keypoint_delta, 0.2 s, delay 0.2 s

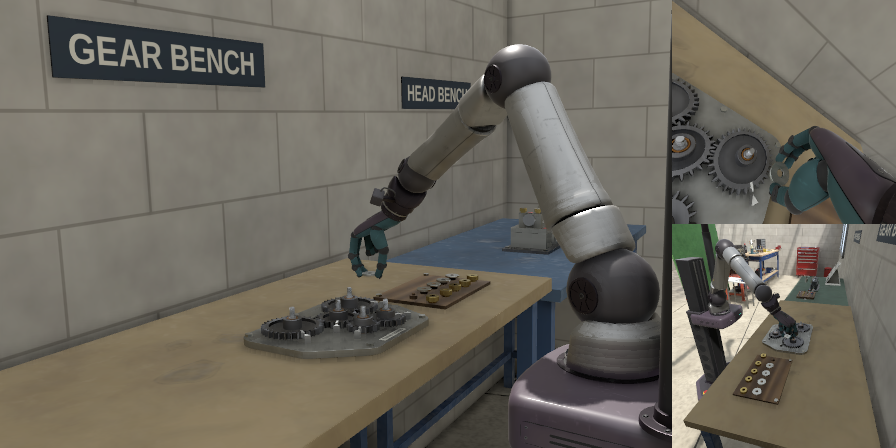R 61 302 1397, 0 100 0, -78 0 63, 27, tips 15 24 124, 24 66 125, 6 66 125, -10 42 57, -22 41 52. Base. Camera 1241, 0 14 99, 100 3 0

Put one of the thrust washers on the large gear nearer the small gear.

R455505468486501507516500495t501509498i499495499m500496499r499501499l500500499 B500500500
